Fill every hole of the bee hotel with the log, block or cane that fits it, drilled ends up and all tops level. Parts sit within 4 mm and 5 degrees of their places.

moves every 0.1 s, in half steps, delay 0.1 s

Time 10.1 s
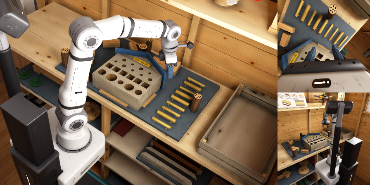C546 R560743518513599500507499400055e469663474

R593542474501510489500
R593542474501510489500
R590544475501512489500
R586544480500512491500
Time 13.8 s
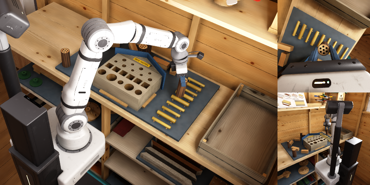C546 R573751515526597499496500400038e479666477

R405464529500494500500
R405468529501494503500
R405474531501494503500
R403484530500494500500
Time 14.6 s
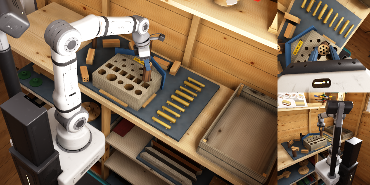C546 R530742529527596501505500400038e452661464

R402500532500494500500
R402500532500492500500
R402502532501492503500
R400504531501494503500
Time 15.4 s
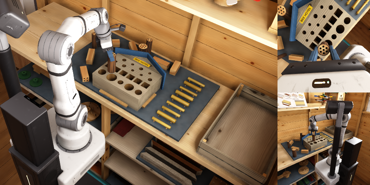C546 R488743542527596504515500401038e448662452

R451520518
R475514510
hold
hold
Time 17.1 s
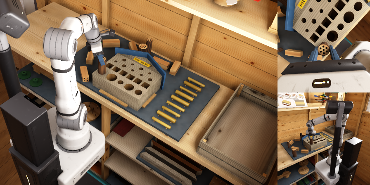C546 R479754545526596504517500401038e451662456

R500566500
R500552500502500501500
R500532500
R500514500
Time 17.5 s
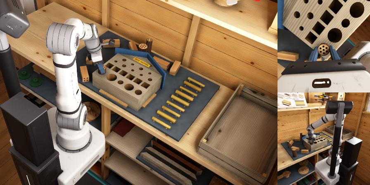C546 R479767545526597505517500401038e452661463

hold
hold
R500500500
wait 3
R500500500500500500510
R500500500500500500508
hold
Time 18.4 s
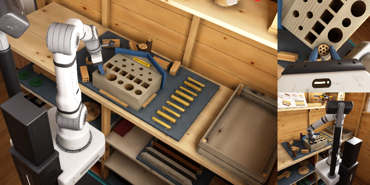C546 R479768545526596505517501401038e452661463

hold
R500488500
R499460502
R489444508499500502500
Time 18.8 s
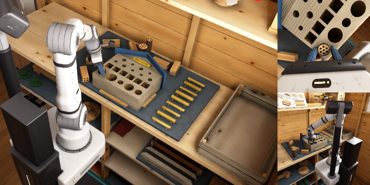C546 R479767545526596505517500401046e452661463

R465454521500500504500
R440474540498500508515
R421490553497500512500
R410500561497500514500
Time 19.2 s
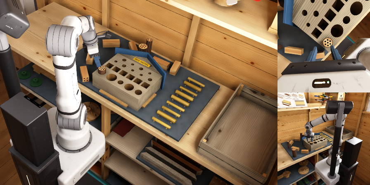C546 R471758550523597504517500401046e452661462

R406504561497500514500
R406506561497500514500
R405508563497500516500
R406510561498500517500
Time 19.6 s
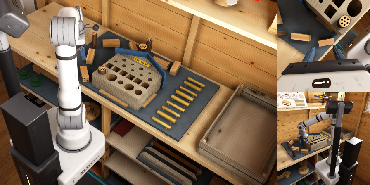C546 R451758563513599502516500401061e451662476

R409514558499498515500
R422518551498500513500
R441528538499500511500
R464528524
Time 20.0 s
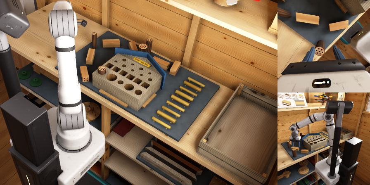C546 R432761575503600500517499401061e447665491

R486516511501500503500
R496504503
hold
hold
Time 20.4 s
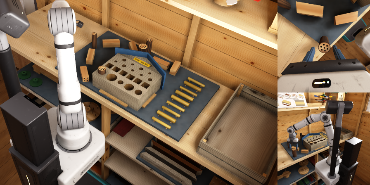C546 R427765578501600500517500401061e446666495

R500512500
R500524500
R500528500
R498524499500500500493
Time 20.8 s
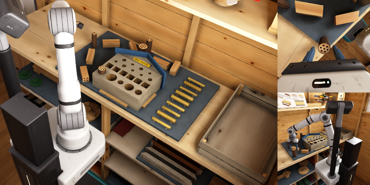C546 R427767578500600500517500401061e445667496

R500518500
R500512500
hold
hold
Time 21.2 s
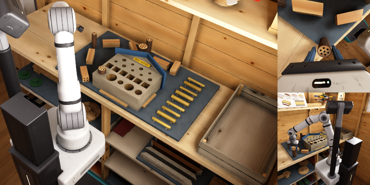C546 R427772578500600500517500401054e445667498

R500500500500500500460
R500500500500500500460
R500500500500500500460
R500500500500500500490
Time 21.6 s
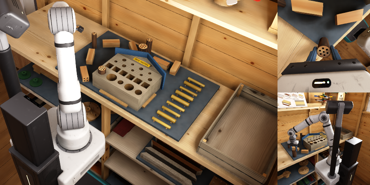C546 R427772578500600500517500401045e445667498

R500500500500500500490
R500500500500500500490
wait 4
R513472491500502500500
R530444479500504500500
R551434465500508500500
R566440456500512500500
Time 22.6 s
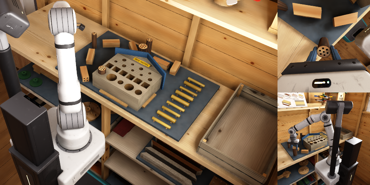C546 R430766576500600500515500401044e447666493

R573444451500514500500
R575444447500514500500
R574446449498514499500
R576448450498512499500
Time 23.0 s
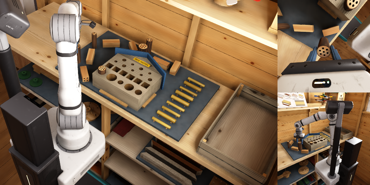C546 R444755567500600500507500400044e452662478

R576448448498512499500
R577448447501514498500
R579454447501514498500
R582464446498514499500
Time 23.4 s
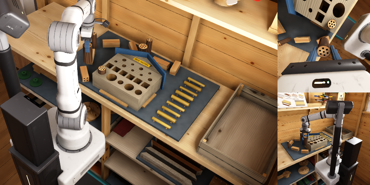C546 R462742554500600500496500400044e452661464

R585478444498516499500
R586492442499516497500
R587500440499516497500
R588504443499516497500
